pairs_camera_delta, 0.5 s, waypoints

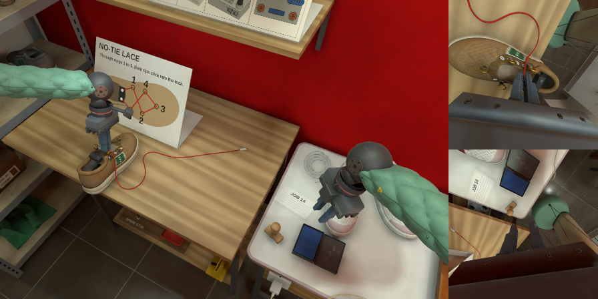R 247 160 803, -25 64 73, 21 77 -60, 24. L -393 -9 1048, -10 85 51, -27 47 -84, 6. Base. Camera 928, -1 -62 -79

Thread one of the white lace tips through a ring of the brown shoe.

R: position x=-1 y=+0 z=+0 rotation rx=-0.3 ry=+0.1 rz=-0.5 | L: position x=-3 y=-1 z=+0 grip=+1 | base forward=+0 left=+0 turn_left=+0.0
